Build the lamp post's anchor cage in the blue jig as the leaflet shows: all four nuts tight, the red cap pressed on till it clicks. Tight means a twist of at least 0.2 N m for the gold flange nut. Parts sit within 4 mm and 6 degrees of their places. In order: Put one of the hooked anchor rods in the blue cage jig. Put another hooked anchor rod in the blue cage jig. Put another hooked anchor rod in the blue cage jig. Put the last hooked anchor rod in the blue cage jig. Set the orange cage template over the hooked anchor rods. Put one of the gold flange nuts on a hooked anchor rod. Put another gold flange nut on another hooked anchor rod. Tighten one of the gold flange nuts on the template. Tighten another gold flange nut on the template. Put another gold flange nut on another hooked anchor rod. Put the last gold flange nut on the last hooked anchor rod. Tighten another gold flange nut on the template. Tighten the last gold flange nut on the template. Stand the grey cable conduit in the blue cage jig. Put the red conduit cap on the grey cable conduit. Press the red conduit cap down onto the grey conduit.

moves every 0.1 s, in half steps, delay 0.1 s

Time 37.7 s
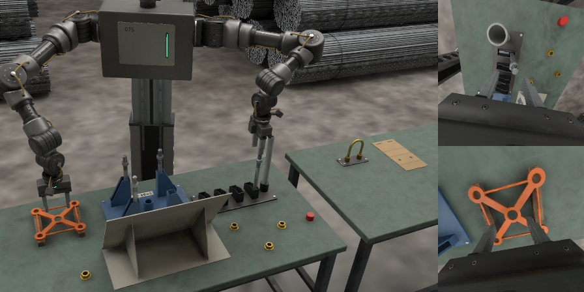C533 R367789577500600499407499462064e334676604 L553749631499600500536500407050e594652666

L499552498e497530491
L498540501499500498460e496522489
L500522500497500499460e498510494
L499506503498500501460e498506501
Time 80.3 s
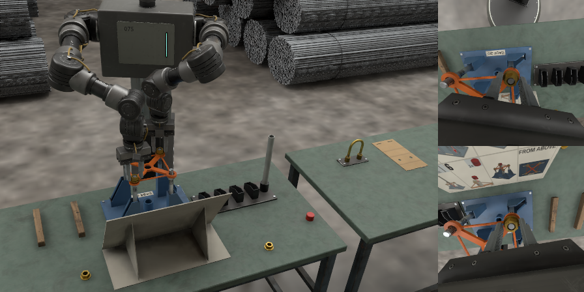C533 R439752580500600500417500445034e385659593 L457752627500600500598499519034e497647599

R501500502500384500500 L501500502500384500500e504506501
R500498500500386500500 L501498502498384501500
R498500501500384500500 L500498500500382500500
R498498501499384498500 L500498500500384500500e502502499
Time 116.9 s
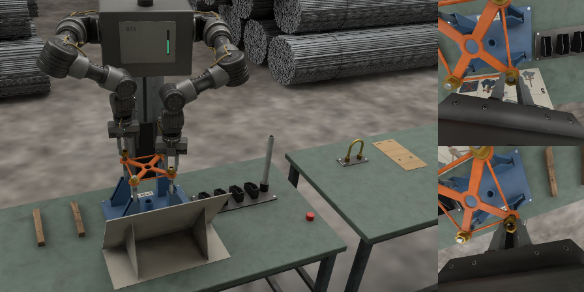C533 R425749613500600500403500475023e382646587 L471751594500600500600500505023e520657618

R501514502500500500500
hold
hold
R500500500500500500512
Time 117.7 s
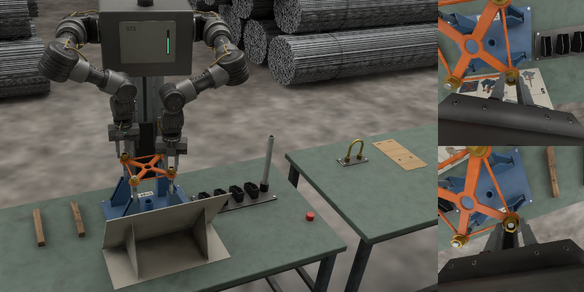C533 R425752613500600499403500475035e382648587 L471751594500600500600500505023e520657618

R501498497
R501494497502500499464
R501494497
hold
hold
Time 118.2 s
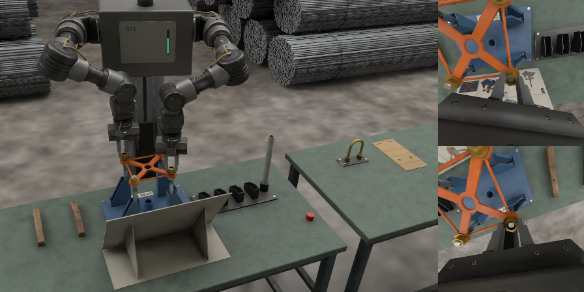C533 R425751612500600500403500475024e382647587 L471751594500600500600500505023e520657618

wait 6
R504500499
hold
R504500499500500500500
hold
hold
R504500499500550500500 L501504502499550503500
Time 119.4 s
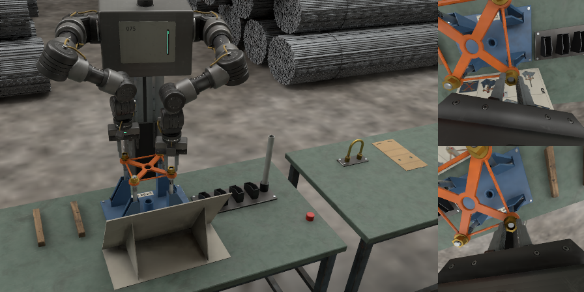C533 R425751612500600500403500475023e382647587 L471751594500600500600500505023e520657618

R504502499500600500500 L501504502499600503500
R504502499500618500500 L501504502500618500500e489472498
R504500499500620500500 L500502500500620500500
R504500499500620500500e496508499 L500502500500620500500
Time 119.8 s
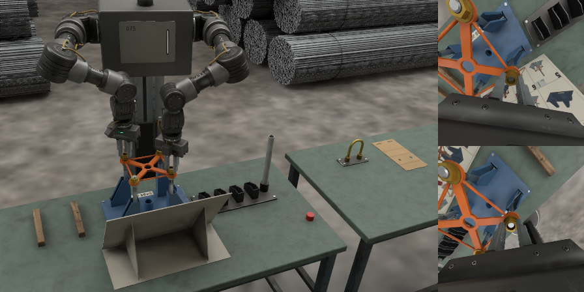C533 R425751612500600500405500533023e381649587 L470751594500600500586500450023e519654618

R504500499500618500500 L500502500500618500500e482468498
R504500499500620500500 L500502500498620501500
R504500499500618500500 L500502500498618501500
R504500499500620500500e496508499 L500502500498618501500e478474499
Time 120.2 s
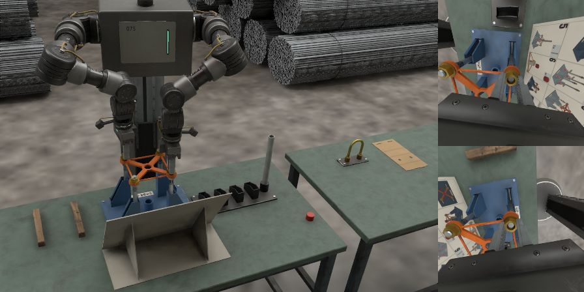C533 R425751612500600500466500594023e380651587 L470751594499600500514500401023e516647617

R504500499500622500500 L500502500498620501500
R504500499499620498500 L500502500498618501500e487484500
R504500499499620498500 L500502500498618501500e494494500
R504500499500620500500 L500502500498618501500e500500500
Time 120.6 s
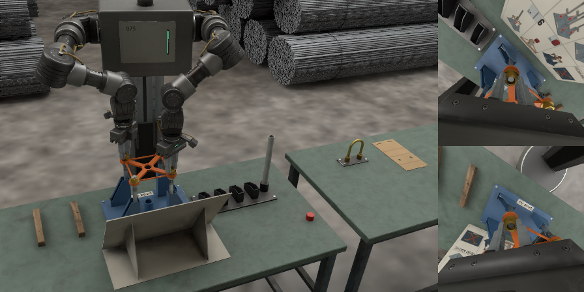C533 R425751612500600500551500586023e379653586 L470751595500600501432500426023e513642617

R504500499500620500500 L500502500498620501500e502508499
R504500499499620498500 L500500500498620501500
R504500499499620498500 L500500500498618501500e500502500
R504500499499620498500 L500500500498616501500e506508500
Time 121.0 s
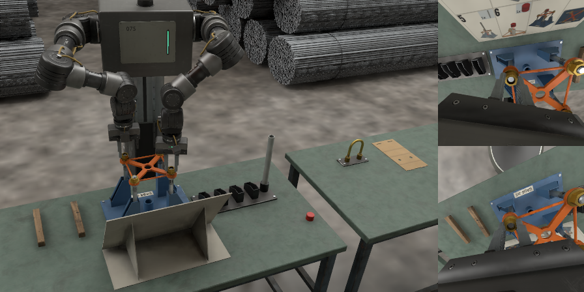C533 R425751612499600500599501514023e378656586 L471751595500600500400500507023e512641617

R504500499499620498500e504490501 L500500500500618500500e500500500
R504500499499620498500e506480500 L500500500500618500500e500500500
R504500499499620498500 L500500500498620501500e500500500
R504500499499620498500 L499500498498620501500e500500500
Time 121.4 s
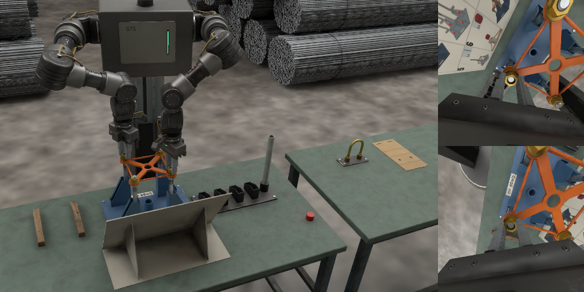C533 R425751612499600500573500432023e379654586 L471751595500600500442500581023e512642617

R504500499499620498500 L499500498500618500500e500500500
R504500499499620498500 L497500499500616500500e500500500
R504500499499612498511 L498500501500610500511e506506500
R504500499499570498500 L498500501500568500500
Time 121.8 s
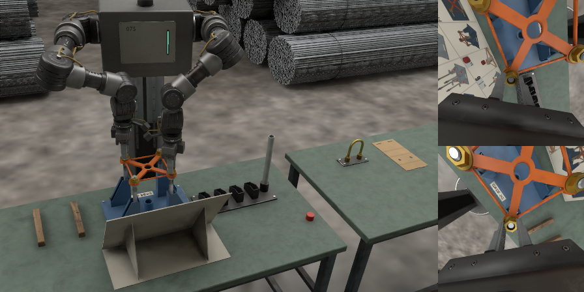C533 R425751612499600500493500400023e378656586 L471751594500600500527500596023e512642617

L500500500498526501500
L500500500498504501500
R499500503500492500500 L500498500500490500500
R501500502500452500500 L500500500500450500500
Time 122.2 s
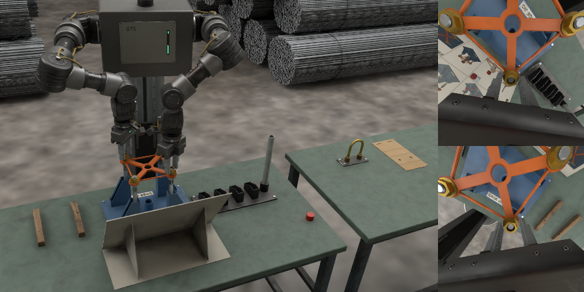C533 R426751612500600500463500407034e378657586 L471751594500600500555500583034e513642617

R500500500500408500500 L500500500500408500500
R500500500500388500500e504488501 L502500499500388500500
R500500500500384500500 L502500499500384500500
R501500502500384500500 L501500502500384500500
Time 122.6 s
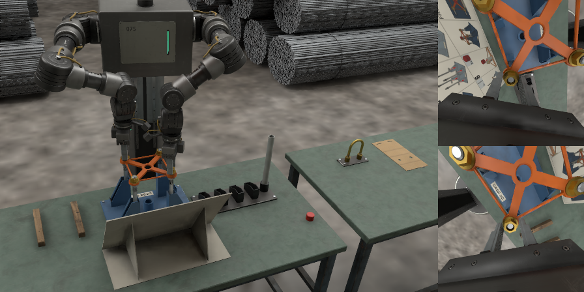C533 R426751612500600500518500402034e378656586 L471751594500600500501500600034e516647617

R500498500500382500500 L500500500500382500500
R500500500500384500500e506486500 L500500500500384500500
R500500500500386500500 L500500500500386500500
R500500500500384500500 L500500500500384500500
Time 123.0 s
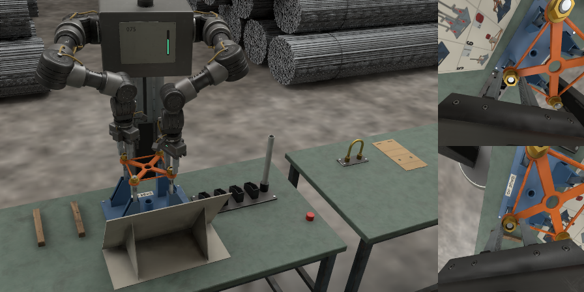C533 R426751612500600500587500451034e379654586 L471751594500600500424500565034e519653618

R500500500500384500500 L501502502500384500500
R500500500500384500500e506488500 L500500500500384500500e502508499
R500500500500386500500 L500500500500386500500e500496500
R498498501500386500500 L498498501500386500500e497496499
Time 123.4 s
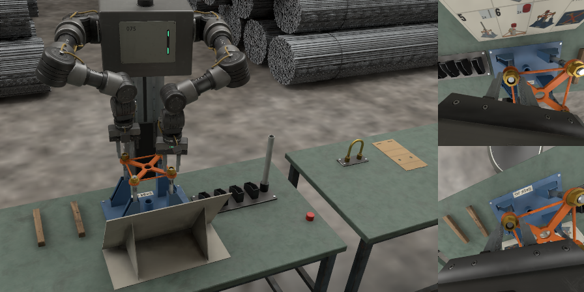C533 R426751612500600500593500536034e380652587 L471751594500600500401499483034e521658618

R499498503500384500500 L498498501500384500500e497500499
R500500500500382500500 L500500500500382500500e497498499
R500500500500384500500 L501502502502384499500e501504502
R500500500500384500500 L500500500502384499500e496496499
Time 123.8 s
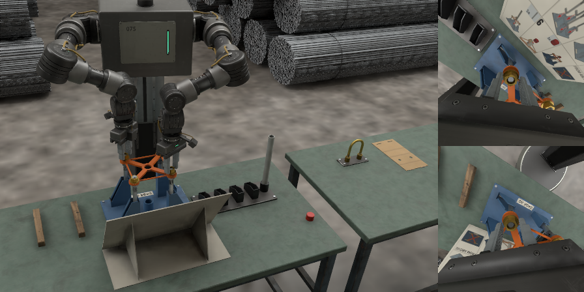C533 R426751612500600500533500594034e381649587 L471751594500600500449499414034e521658618

R500500500500384500500 L500500500500384500500e500500500
R500500500502384499500 L500500500500384500500e500496500
R501500502500386500500 L501500502500386500500
R500500500500384500500 L500498500500384500500e500496500
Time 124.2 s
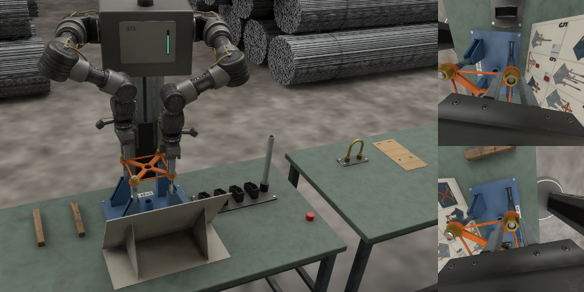C533 R426751612500600500448500586034e382647587 L471752594500600500534500406034e521657618

R500500500500384500500 L500500500500384500500e497498499
R500498500500386500500 L500498500500386500500
R500500500500392500466 L500500500500392500466
R500500500500432500500e510490503 L501502502500432500500
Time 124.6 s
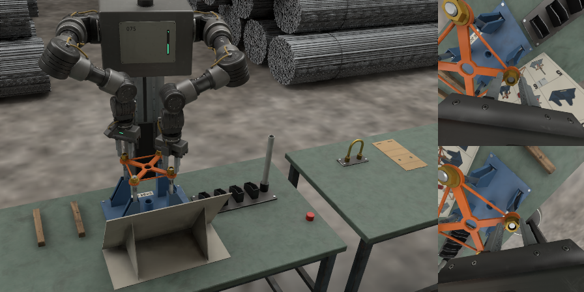C533 R426751612500600500401500516034e384645587 L470751594500600500593500465034e521659618

R500500500500476500500 L500500500500476500500
hold
hold
hold
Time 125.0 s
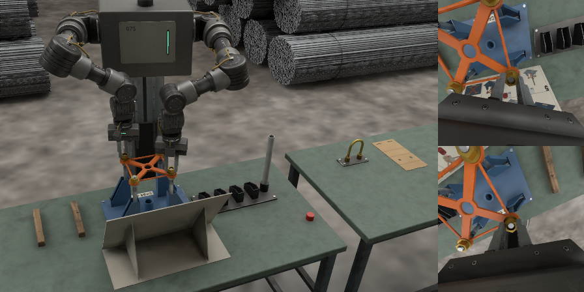C533 R425751612500600500401500485023e384644587 L471751594500600500600500495023e521661618

hold
R503498501500550500500 L500500500501550502500e497484497
R504498501500600500500 L500500500501600502500
R504498499500620500500 L500500500500616500500
R504498499500622500500 L500500500500618500500e488470496
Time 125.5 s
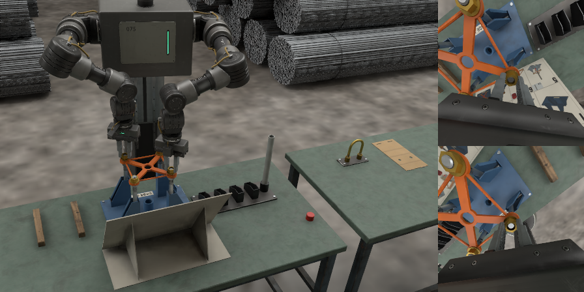C533 R425751612500600500402500520023e384645587 L471751594500600500591500460023e521659618

R504498499500620500500 L500500500498618501500
R504498499499622498500 L500500500498618501500
R504498499499620498500e493508498 L500500500500618500500e485470499
R504498499499620498500 L500500500498618501500
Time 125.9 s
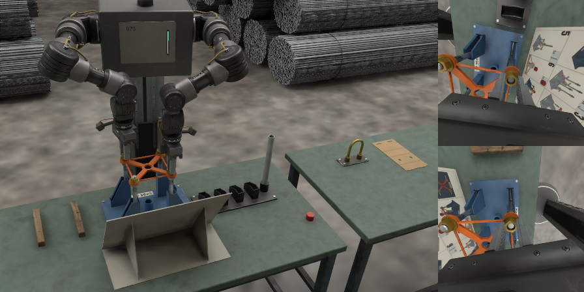C533 R425751612499600500455500589023e382648587 L471751594500600500526500403023e519653618

R504498499499620498500 L500500500498618501500
R504498499499620498500e496508499 L500500500498616501500e483470500
R504498499499620498500 L500500500498616501500
R504498499499622498500 L500500500498618501500
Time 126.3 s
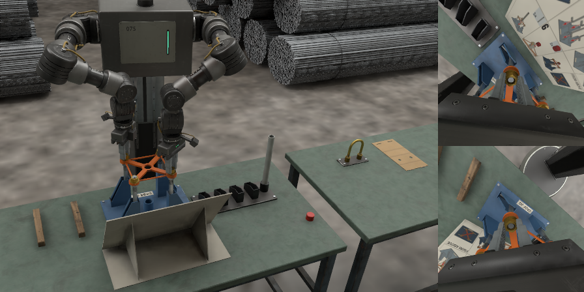C533 R425751612499600500540500592023e381650587 L471752594500600501442500419023e515646617

R504498499500620500500 L500500500498618501500e487482500
R504498499500622500500 L500500500498620501500e494490500
R504498501499622498500 L500500500498618501500e500498500
R504498499499622498500 L500500500498618501500e506506500
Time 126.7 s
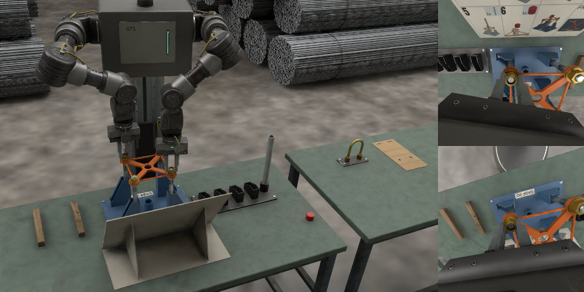C533 R425751612499600500596501526023e380652586 L471752594500600501400500495023e512642617

R504498499499622498500 L500498500498618501500
R504498499500622500500e494508502 L500498500499618503500e503496501
R504498501499622498500 L500498500500620500500e500500500
R504498501499622498500 L500498500500620500500e500500500
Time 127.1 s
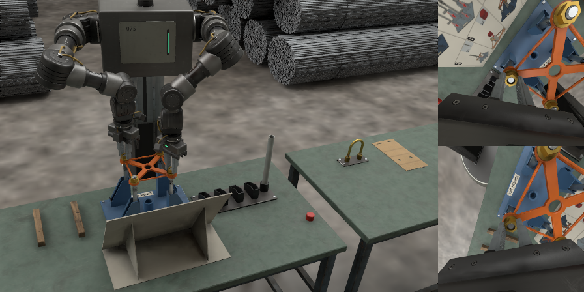C533 R425752612499600500581501442023e379654586 L471752594500600500433500574023e512642617

R504498501500620500500 L500498500501618502500e504502501
R504498499500622500500 L500498500498618501500e504500501
R504498499499620498500 L500498500498618501500e504498501
R504498501499614498511 L500498500500612500511
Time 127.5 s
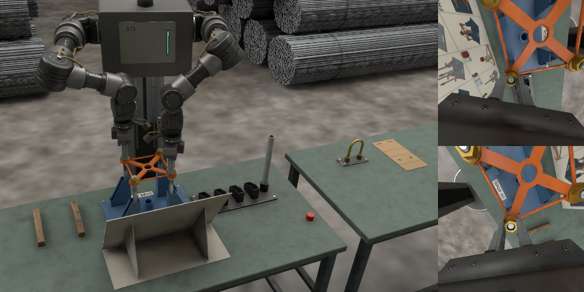C533 R425752612499600500506500400023e378656586 L471752594500600500515500599023e512642617

R504498501499574498500 L500498500500570500500
hold
L501500502500504500500
R500500500500492500500 L501500502500492500500
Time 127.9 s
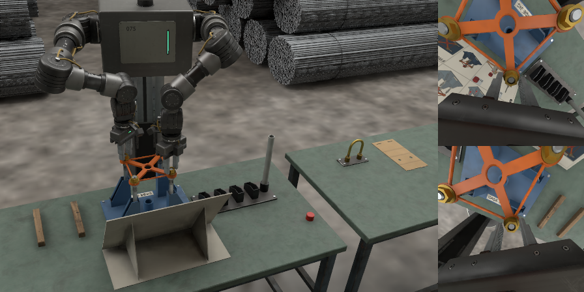C533 R426751612500600500454500411034e378658586 L470752594500600500563500578034e511641617

R500500500500452500500 L500500500500452500500
R500500500500410500500e506486500 L500500500500408500500
R500500500500388500500 L500500500500388500500
R500498500500382500500 L503502501500382500500
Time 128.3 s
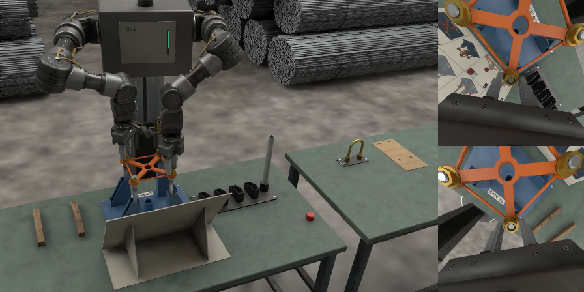C533 R426752612500600500486500401034e378657586 L470751594500600500533500594034e513643617

R500498500500384500500 L502500499500382500500
R500500500500384500500e506490500 L500500500500384500500
R498500501500384500500 L498500501500384500500
R501500502500384500500 L498500501500384500500
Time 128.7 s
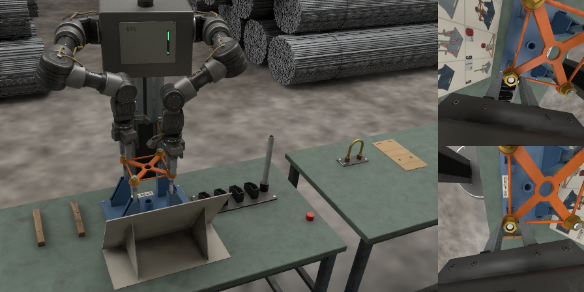C533 R426751612500600500567500426034e379655586 L471752594500600500449499586034e518650617

R500500500500384500500e506490500 L501500502500386500500
R500500500500384500500 L502500499499384498500
R500500500500386500500 L500500500500386500500
R498500501500384500500e504488501 L499502503500384500500e505512502
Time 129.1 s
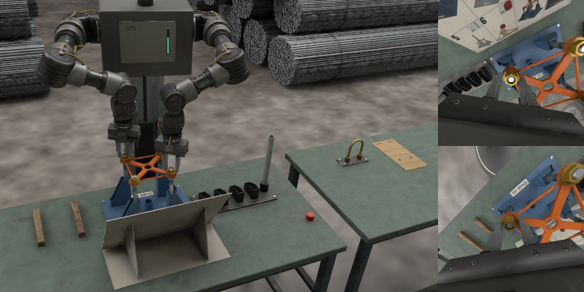C533 R426751612500600500600500504034e380653586 L471751594500600500401500516034e520656618

R500498500500384500500 L500500500500384500500e500498500
R501498502500384500500 L500498500500386500500e497500497
R501500502500384500500 L500500500500384500500e500502500
R500500500502386499500 L500500500502384499500e498498501
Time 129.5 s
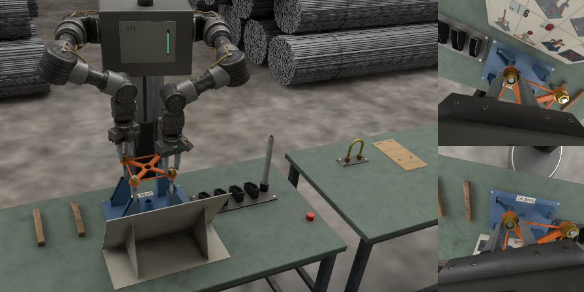C533 R426751612500600500561500579034e381650587 L471752594500600500424499434034e521658618

R499498498502384499500 L500498500502384499500e495500498
R497500499500384500500 L498500501500384500500e497498499
R500500500500384500500 L498500501500384500500e500502500
R501500502500384500500 L500500500500386500500e497498499
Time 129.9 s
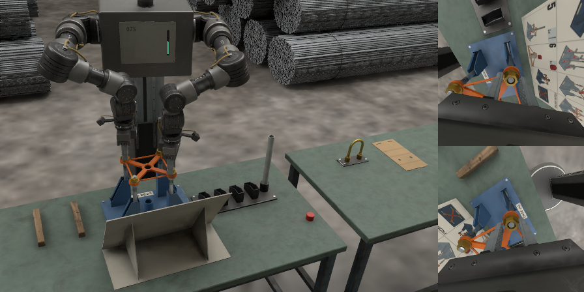C533 R426751612500600500478500598034e382648587 L470752594500600500502500400034e521658618

R501500502500384500500 L503500501500384500500e503500501
R500500500500386500500 L501498502500384500500e503498501
R500500500502386499500 L500500500500384500500e500504500
R500498500502392499466 L500500500500392500466
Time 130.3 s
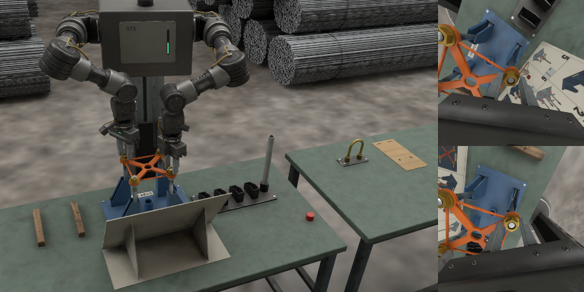C533 R426752612500600499412500547034e384646587 L471752595500600500577500437034e521658618

R500498500500432500500 L500500500500434500500
R500502500500474500500 L501502502500474500500
R500500500
hold
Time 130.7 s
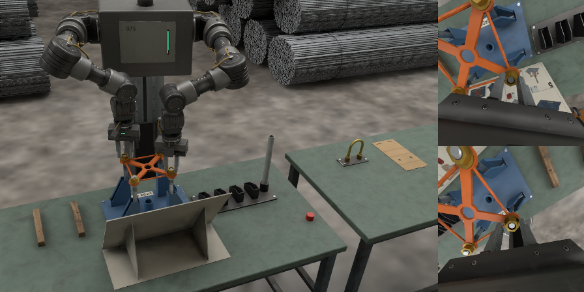C533 R426751612500600500400500496034e384645587 L471752594500600500599500484025e521660618

hold
hold
L500500500
hold
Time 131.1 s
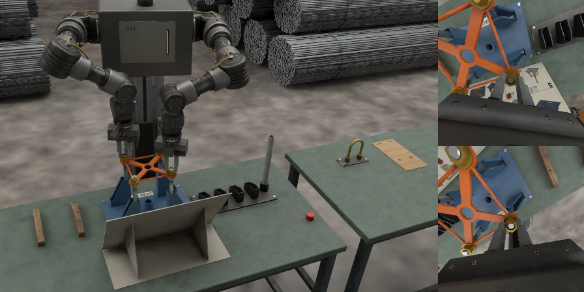C533 R425751612500600500400500496023e384645587 L471752594500600500599500484023e521660618

hold
R503500501500548500500 L500500500501550502500e497484497
R503500501500598500500 L500500500500600500500
R504500501499618498500e493508498 L500500500500618500500
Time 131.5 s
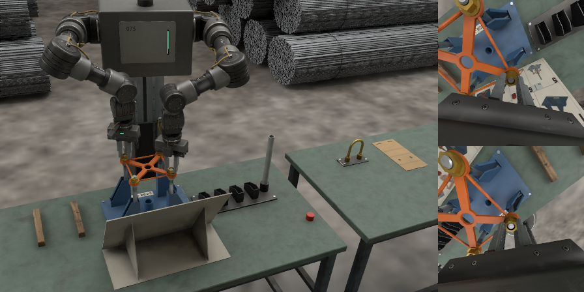C533 R425751612499600500402499520023e384645587 L471752594500600500592500460023e521659618

R504500501500622500500 L500500500500618500500
R504500501500620500500 L500500500500618500500e486468496
R504500501499620498500 L500500500500620500500
R504500501499620498500 L498500501498620501500
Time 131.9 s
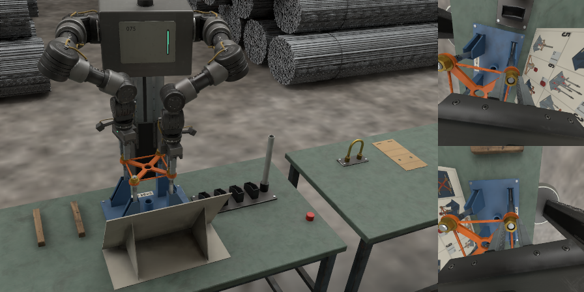C533 R425752612499600500453500588023e383648587 L471752594500600500527501404023e519653618

R504500499500622500500e496508499 L498500501498620501500e480472498
R506500498500622500500 L498500501498618501500
R506500498499620498500 L498500501498616501500
R506500498497620499500 L498500501498618501500e477466500
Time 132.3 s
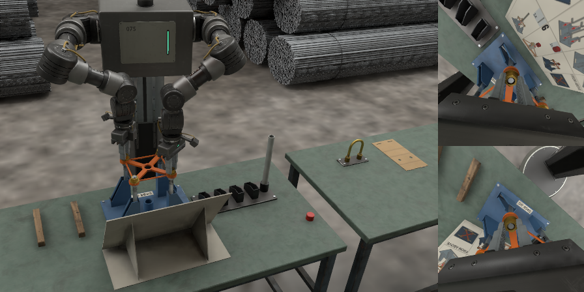C533 R425752612499600500540500592023e381650587 L471752594500600500442500418023e515647617

R506500498497620499500 L498500501500620500500e487478500
R506500498499620498500 L499500503500618500500
R506500498499620498500e496508499 L501500502498618501500e504500501
R504500499499618498500 L501500502498618501500e506506500
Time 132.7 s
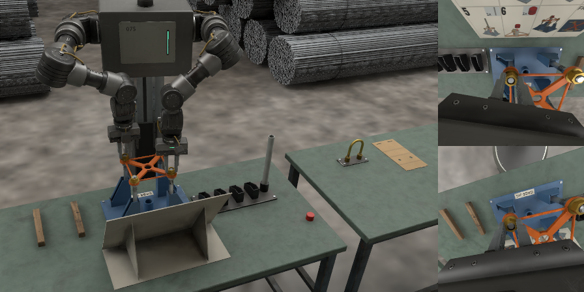C533 R425752613500600500596500526023e380653586 L471752594500600500400500494023e512642617

R504500499500620500500 L501500502500620500500e500500500
R504500499500622500500 L500500500500618500500e500502500
R504500499500622500500 L500500500500618500500e500502500
R504500499500622500500 L500500500500620500500e500500500
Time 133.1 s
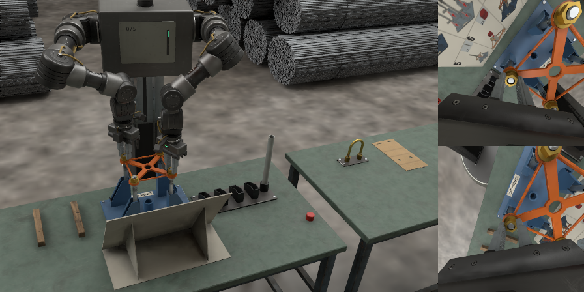C533 R425752612500600500581500441023e379654586 L471752594500600500432500574023e512643617

R504500499500620500500 L500500500500618500500e506504500
R504500499500618500500 L500500500498618501500
R504502499500618500500 L500500500499618503500e500500500
R502502499500620500500 L500500500500618500500e500502500
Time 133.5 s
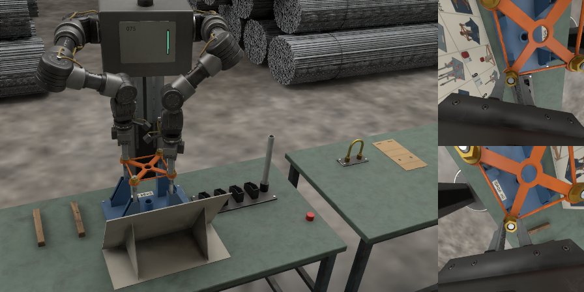C533 R425752612500600500506500400023e378657586 L471752594500600500515500599023e512642617

R503502501500612500511 L500500500500610500511e500502500
R503500501500570500500 L500500500498568501500
R503500501502528499500
L500500500500504500500
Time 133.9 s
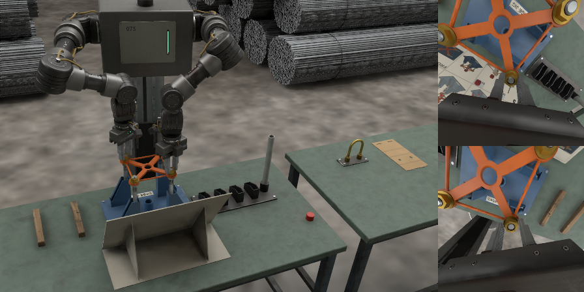C533 R426752612499600500445499416034e378658586 L470752595500600500571500571032e512643617

R500500500500492500500 L500500500500492500500
R500500500499452498500 L500500500500450500500
R500500500499408498500e500492500 L500500500500408500500
R500500500500388500500 L502500499500390500500
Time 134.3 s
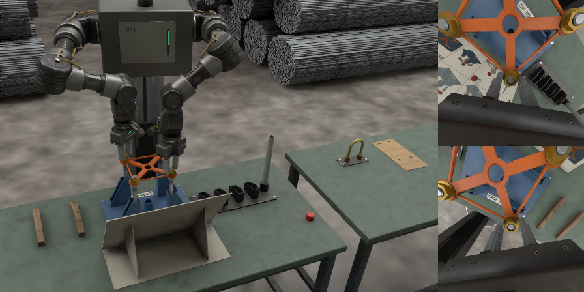C533 R426752612500600500466500406034e377659586 L470752594500600500551500586034e513644617

R500500500500384500500 L502500499500384500500
R501500502500386500500e506488500 L500502500500384500500
R500500500500384500500 L501500502500384500500
R500500500500384500500 L501500502500386500500
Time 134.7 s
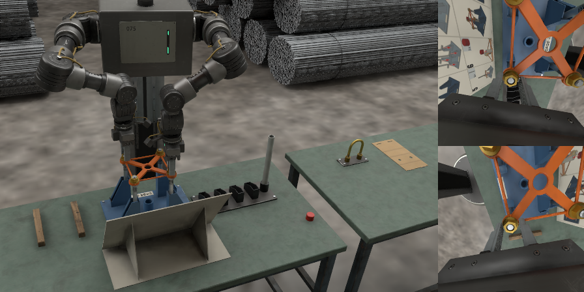C533 R426752612500600500550500414034e378656586 L470752594500600500467500595034e517650617

R500498500500384500500e506486498 L500500500500384500500
R500498500500386500500 L500500500500386500500
R500500500500386500500 L500500500500386500500e507522502
R500500500500384500500 L500500500500384500500
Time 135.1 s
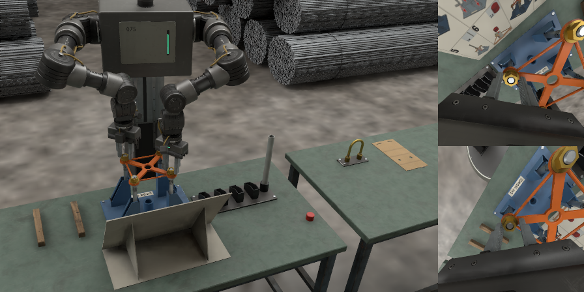C533 R426752612500600500598500482034e380654586 L471752594499600500407499537034e520657618

R500500500500382500500 L500500500500382500500e503504501
R498500501500384500500 L498502501500384500500e497502499
R498500501500384500500 L498498501499384498500e496496499
R501500502502384499500 L501500502502384499500e497500499
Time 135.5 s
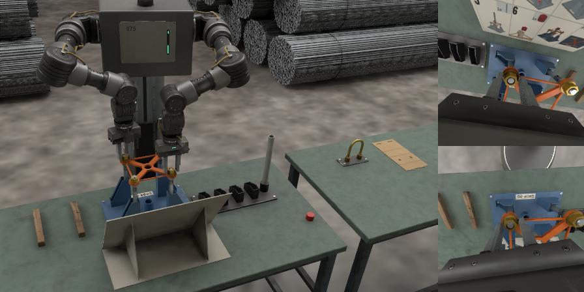C533 R426752612500600500577501564034e381652587 L470752594499600500412499452034e521659618

R500498500502384499500 L500498500500384500500e497496499
R500500500500384500500 L500500500500384500500e497502499
R502500499499386498500 L500500500500386500500e497498499
R500500500500384500500e504486501 L501500502500384500500e497502499
